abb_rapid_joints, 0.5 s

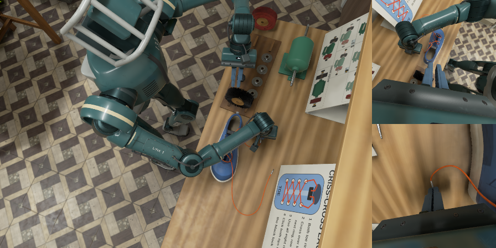R joints 61 7 -69 63 -125 84 135, 550 -13 23, 10 8 -99, -99 -9 -10, 2. L joints 81 42 -59 118 -82 83 -4, 400 58 308, 11 -53 -84, -98 -19 -1, 8. Torso joints 407. Base. Camera 471 -415 1252, -19 28 -94, 94 32 -10
T_ROB_R: MoveAbsJ [60.8,7.0,-68.6,62.7,-124.8,83.8,134.7], vmax, fine, tool0;
T_ROB_R: g_MoveTo 2.0;
T_ROB_L: MoveAbsJ [80.8,42.2,-58.9,118.1,-82.4,82.6,-3.8], vmax, fine, tool0;
T_ROB_L: g_MoveTo 8.0;
Set_torso [407.3];
Set_base [0.0,0.0,0.0];

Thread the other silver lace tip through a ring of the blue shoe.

T_ROB_R: MoveAbsJ [60.4,5.6,-69.0,61.2,-125.5,82.7,135.2], vmax, fine, tool0;
T_ROB_R: g_MoveTo 17.0;
T_ROB_L: g_MoveTo 9.0;
Set_base [0.1,0.0,0.0];
